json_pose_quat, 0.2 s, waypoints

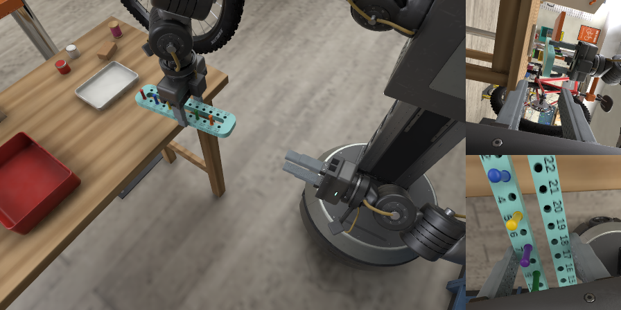R 386 -541 85, 0 0 -100, -100 -7 0, 59. L 389 -290 64, 2 -100 0, 0 0 100, 38. Camera 700 -224 612, -42 -28 -86, -50 87 -4
{"right": {"position": [0.386, -0.541, 0.085], "rotation": [0.001, -0.730, 0.683, -0.002], "gripper": 0.059}, "left": {"position": [0.389, -0.290, 0.064], "rotation": [0.706, 0.708, 0.005, 0.005], "gripper": 0.038}}

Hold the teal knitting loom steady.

{"right": {"position": [0.379, -0.512, 0.083], "rotation": [0.001, -0.665, 0.747, -0.002], "gripper": 0.045}}
